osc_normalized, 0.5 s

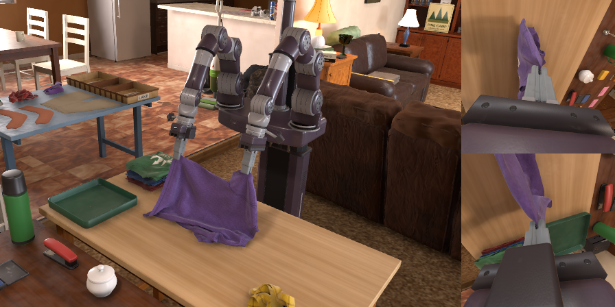R 501 -97 1028, 31 0 -95, 95 1 31, 3. L 484 201 1062, 31 0 -95, 95 0 31, 3. Base. Camera 1608 934 1711, -74 -53 -40, -60 80 5

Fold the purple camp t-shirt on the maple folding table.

[0.213, 0.022, 0.472, 0.002, -0.239, -0.004, 0.99, 0.291, 0.040, 0.494, 0.002, -0.239, -0.002, 1.00, 0.000, 0.000, 0.000]
